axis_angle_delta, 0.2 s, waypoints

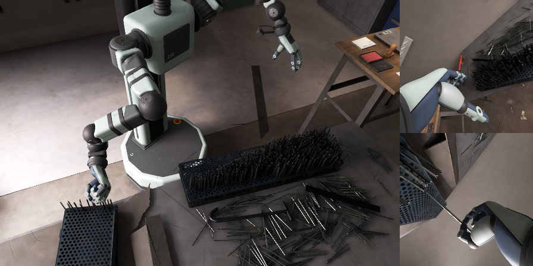R 355 -621 220, 22 -93 -28, 97 23 1, 0, tips 15 32 90, 16 44 92, 6 37 56, -8 35 50. L 504 221 409, 0 0 -100, -100 0 0, 81, tips 13 10 103, 18 -89 104, 3 -89 105, -11 -90 102. Base. Camera 924 -764 1161, -42 49 -76, 73 68 4

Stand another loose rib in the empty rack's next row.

right position: -0.4 0.9 -1.5; rotation: -0.97 -0.22 0.00 1.8; thumb: 0.1 0.5 -0.3; index: 0.0 -0.2 -0.1; middle: 0.0 0.0 0.0; ring: 0.0 0.0 0.0
left position: 0.0 0.0 0.0; rotation: -0.44 -0.90 0.04 0.1
base: 0.0 0.0 0.0
